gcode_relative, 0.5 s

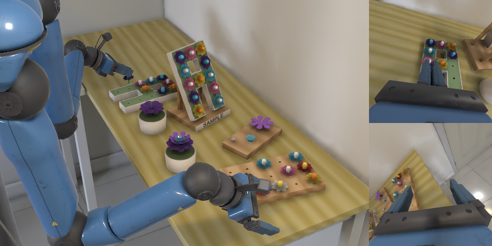R 568 -229 129, 74 18 -65, -11 -92 -38, 94. L 305 589 93, 77 26 -58, 32 -95 0, 8. Base. Camera 252 -1011 922, 13 82 -55, 98 -17 -2

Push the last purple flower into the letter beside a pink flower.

T2 G91 G1 X-1.3 Y-0.4 Z-25.5 A0.0 B0.0 C0.0 S8.8
